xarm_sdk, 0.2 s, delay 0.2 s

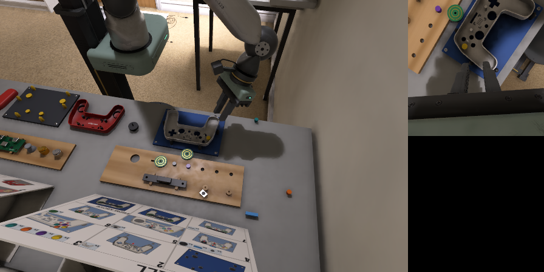R 449 -310 88, -33 -29 -90, -61 79 -3, 23. Base. Camera 489 -742 615, -11 54 -83, 98 20 0
arm.set_servo_cartesian([449.3, -309.7, 87.7, -178.4, -26.0, -143.2])
arm.set_gripper_position(174)
base.move(0.0, 0.0, 0.0)

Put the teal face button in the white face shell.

arm.set_servo_cartesian([482.5, -292.8, 87.7, -179.1, -34.3, -128.2])
base.move(0.1, 0.0, 0.0)
